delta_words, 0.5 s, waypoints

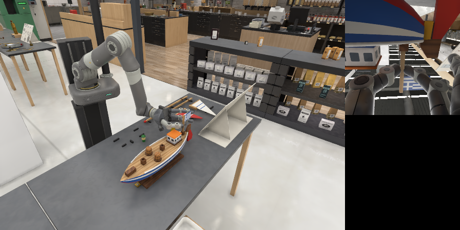R 56 607 876, 82 0 -57, 57 0 82, 3, tips 0 -15 175, 30 97 175, 0 11 178, -30 94 176. Base. Camera 776, 1 53 85, 100 -1 0

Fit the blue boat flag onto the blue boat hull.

R right 0 open 11t500495500i500504498m500506500r500504498 B500500500
